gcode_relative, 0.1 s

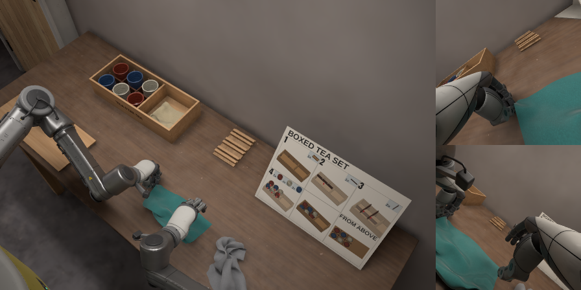R 559 -121 101, 39 5 -92, 90 19 39, 59, tips 12 13 134, 25 88 135, 6 89 135, -11 89 131. L 591 104 20, 3 1 -100, -97 -26 -3, 0, tips 18 -44 132, 25 -60 134, 7 -60 135, -11 -57 132. Base. Camera 230 -558 1300, 41 38 -83, 66 -75 -2

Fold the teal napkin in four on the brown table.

T1 G91 G1 X0.0 Y0.0 Z0.0 A0.0 B0.0 C0.0 S59.3
T2 M100 (index) -0.5 1.8 0.0
